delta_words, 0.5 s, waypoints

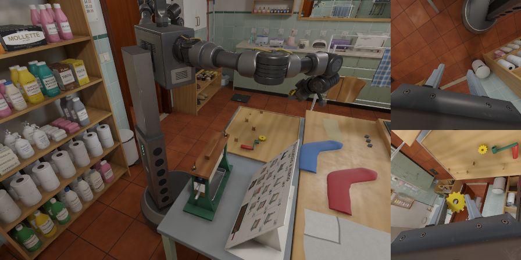R 469 425 941, -13 61 78, -70 50 -51, 42. L -134 383 1669, 0 100 0, -93 0 -37, 54. Base. Camera 1614, -1 55 83, 100 3 0

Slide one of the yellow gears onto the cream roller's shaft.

R right 0 close 6 L right 0 B500500481
